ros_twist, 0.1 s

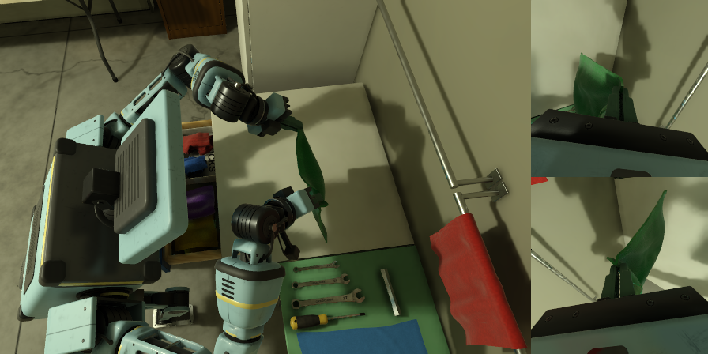R 623 -67 443, 71 37 -60, -64 -1 -77, 4. L 621 141 444, 77 1 -64, 64 -1 77, 3. Base. Camera 464 -369 1212, 6 44 -90, 99 -16 -1

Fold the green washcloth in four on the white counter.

right_twist: {linear: {x: 0.000, y: 0.000, z: 0.000}, angular: {x: 0.00, y: 0.00, z: 0.00}}
right_gripper: {position: 0.006}
left_twist: {linear: {x: 0.000, y: 0.000, z: 0.000}, angular: {x: 0.00, y: 0.00, z: 0.00}}
left_gripper: {position: 0.001}
cmd_vel: {linear: {x: -0.218, y: 0.130}, angular: {z: 0.00}}
